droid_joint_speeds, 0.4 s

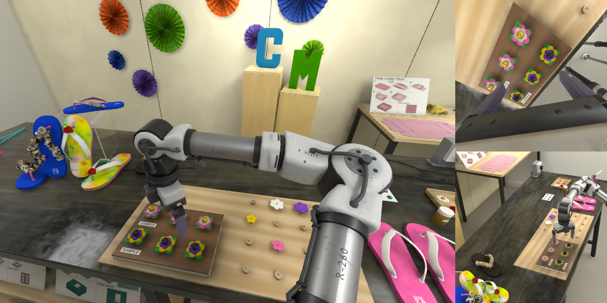R joints 18 108 -79 116 -69 92 135, 544 286 137, 0 -1 -100, -57 -82 1, 110. Torso joints 640. Base. Camera 255 31 554, 80 29 -53, 34 -94 0

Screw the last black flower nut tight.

[-0.09, 0.01, -0.02, -0.09, 0.00, 0.01, 0.00, 0.00, 0.002, 0.000, 0.000, 0.000]
